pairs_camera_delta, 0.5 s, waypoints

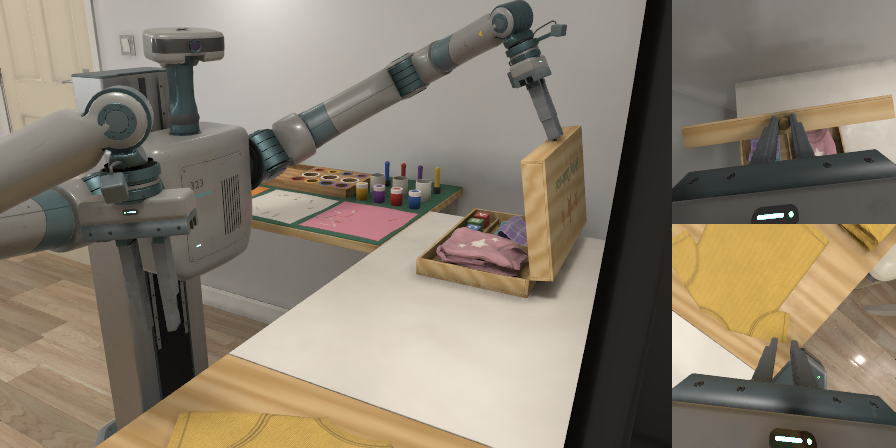R -227 123 756, 9 95 29, -100 8 5, 24. L 473 -198 1272, 39 92 8, -52 29 -81, 21. Base. Camera 549, -1 -94 -33

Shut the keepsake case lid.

R: position x=+0 y=-1 z=+1 rotation rx=+0.2 ry=-0.1 rz=+0.2 | L: position x=-46 y=-1 z=+30 rotation rx=-0.3 ry=+0.2 rz=-0.8 grip=-6 | base forward=+0 left=+0 turn_left=+0.0
